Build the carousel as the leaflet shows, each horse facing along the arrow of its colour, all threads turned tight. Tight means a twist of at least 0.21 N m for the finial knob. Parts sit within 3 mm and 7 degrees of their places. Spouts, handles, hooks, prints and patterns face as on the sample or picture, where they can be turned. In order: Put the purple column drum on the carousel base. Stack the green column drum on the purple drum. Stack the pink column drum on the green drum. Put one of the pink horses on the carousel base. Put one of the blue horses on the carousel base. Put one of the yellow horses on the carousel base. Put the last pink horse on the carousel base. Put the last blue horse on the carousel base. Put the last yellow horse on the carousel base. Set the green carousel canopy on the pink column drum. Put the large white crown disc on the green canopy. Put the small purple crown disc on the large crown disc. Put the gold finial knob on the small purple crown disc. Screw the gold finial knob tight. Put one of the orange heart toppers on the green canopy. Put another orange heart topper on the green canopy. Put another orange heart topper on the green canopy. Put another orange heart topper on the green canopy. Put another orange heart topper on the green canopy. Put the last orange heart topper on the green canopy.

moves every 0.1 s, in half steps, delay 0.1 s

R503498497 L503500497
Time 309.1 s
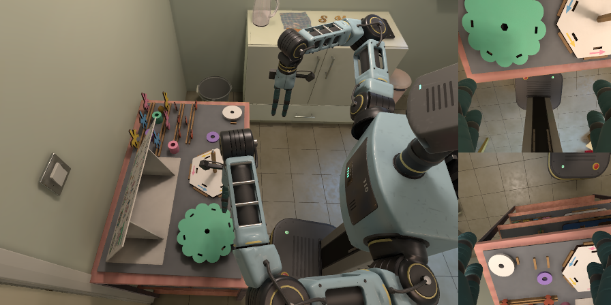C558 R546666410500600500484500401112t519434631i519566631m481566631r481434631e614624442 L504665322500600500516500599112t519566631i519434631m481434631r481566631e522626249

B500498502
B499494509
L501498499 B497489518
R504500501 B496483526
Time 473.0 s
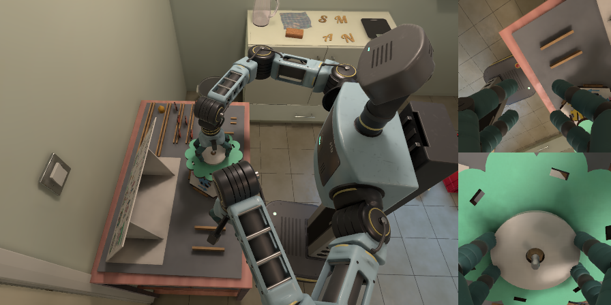C558 R486689367500600500597500523073t518456631i519545631m481545631r481456631e527643431 L503654294500600500415500553033t519525631i519475631m481475631r481525631e538627232

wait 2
R501498501t500506500i500489500m500490500r500510500
R501496501t500502500i500496500m500497500r500503500
Rt500499500i500501500m500501500r500499500
Rt500497500i500503500m500503500r500497500
Rt500495500i500505500m500505500r500495500
Rt500491500i500508500m500508500r500491500
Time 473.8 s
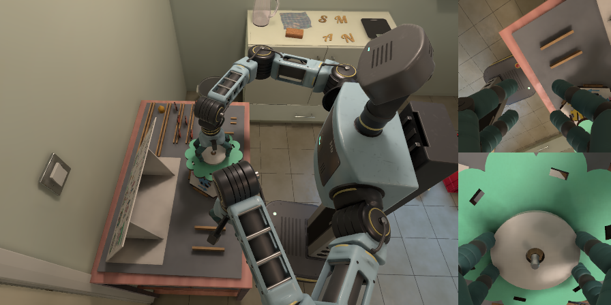C558 R486689367500600500597500523077t519454631i519547631m481547631r481454631e527643431 L503654294500600500415500553033t519525631i519475631m481475631r481525631e538627232

R503498503t500493500i500506500m500505500r500493500
Rt500496500i500503500r500496500
hold
Rt500501500
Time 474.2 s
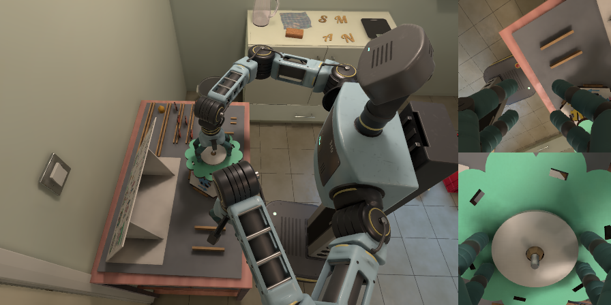C558 R486689367500600500597500523090t519447631i519553631m481553631r481447631e528642431 L503654294500600500415500553033t519525631i519475631m481475631r481525631e538627232

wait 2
R503484503t500511500i500488500m500489500r500511500
R501470507500502500500t500512500
R500460528500510500500t500512500i500488500m500489500r500511500
R497460557500520500500t500505500i500490500m500490500r500510500
R493474593500536500500t500503500i500494500m500495500r500505500
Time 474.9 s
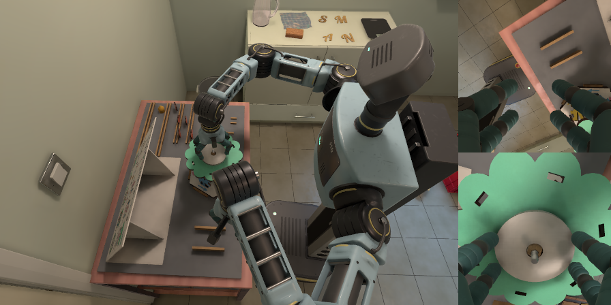C558 R486685368500600500598500522069t519458631i519543631m481544631r481456631e528641432 L503654294500600500415500553033t519525631i519475631m481475631r481525631e538627232

R490488624500550500500t500504500i500496500
R487500644500562500500t500503500i500497500m500498500r500502500
R487508650500566500500t500506499i500492499m500492499r500508499
R490518636501560499500t500502500i500497500m500497500r500503500
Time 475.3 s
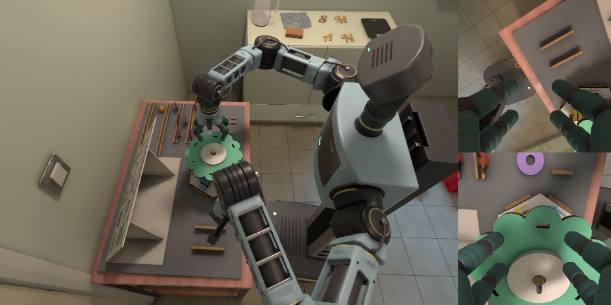C558 R484682385500600500600500498059t519462631i519537631m481539631r481461631e534640443 L503654294500600500415500553033t519525631i519475631m481475631r481525631e538627232

R493532613501548499500t500505499i500492499m500492499r500508499
R495562583501534499500t500499500i500503500m500502500r500498500
R495592561501524501500m500502500r500498500
R497612545501518501500
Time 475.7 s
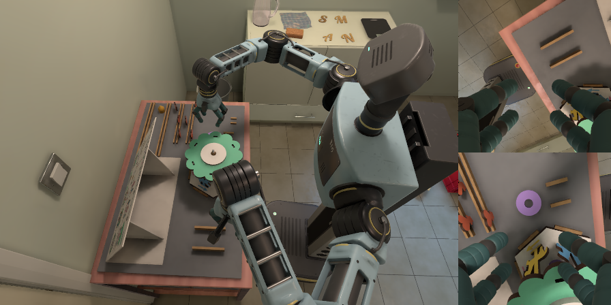C558 R482687405500600499595500469049t519466631i519531631m481533631r481467631e541643453 L503654294500600500415500553033t519525631i519475631m481475631r481525631e538627232

R500616537501512501500
R501600530500510500500
R501576521
R501546513
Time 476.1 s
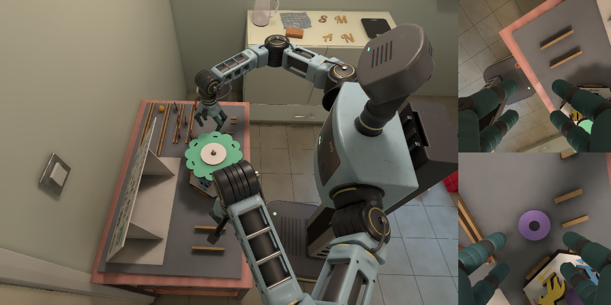C558 R481705412500600500592500461055t519464631i519536631m481536631r481464631e545649455 L503654294500600500415500553033t519525631i519475631m481475631r481525631e538627232

R503520506501502501500
R501506501
hold
hold
